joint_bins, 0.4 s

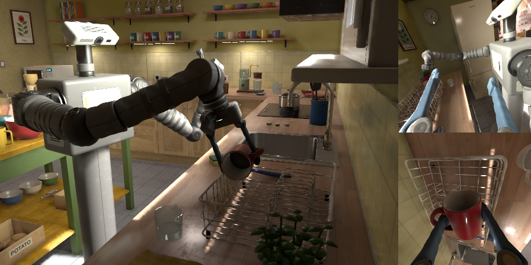R joints 87 16 -61 60 -141 110 73, 722 -68 193, 26 28 -92, -88 -31 -34, 75. L joints 24 42 45 122 -80 121 -79, 278 310 379, 10 -99 -7, -91 -6 -41, 124. Camera 1104 -815 492, -55 80 -25, 83 56 -1

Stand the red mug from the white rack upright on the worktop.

116 146 133 188 115 116 120 135 128 128 128 128 128 128 128 255
